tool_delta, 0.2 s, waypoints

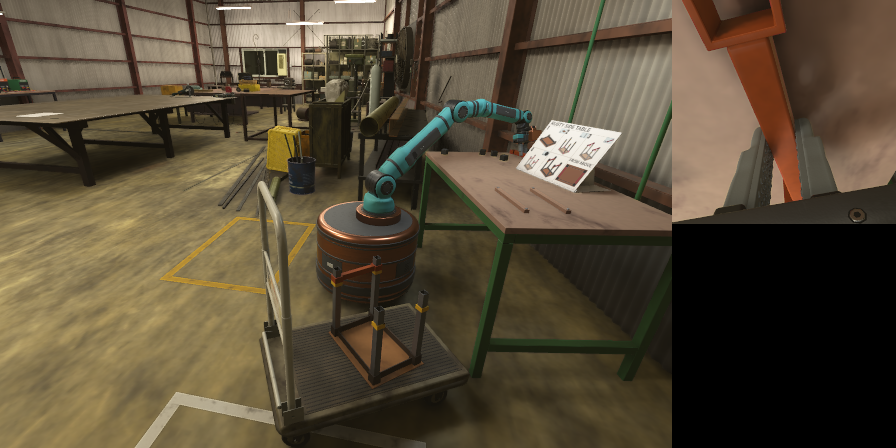R 1188 467 2180, 5 94 -34, 99 1 16, 18. Base. Camera 1214, 0 40 91, 100 -1 0

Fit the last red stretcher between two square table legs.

R489500468500500500482 B500500500
